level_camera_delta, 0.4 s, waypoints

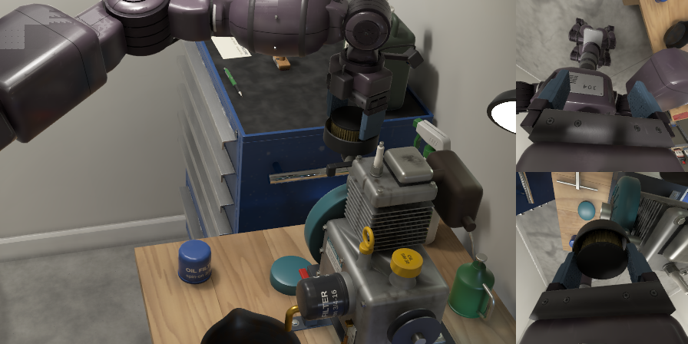R 194 675 1057, 1 100 0, 59 -1 -81, 71. L -444 456 1102, 0 100 0, 87 0 -50, 94. Camera 1907, 3 60 80, 100 -5 0

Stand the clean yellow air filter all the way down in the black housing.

R500504500500500500513 L500500500
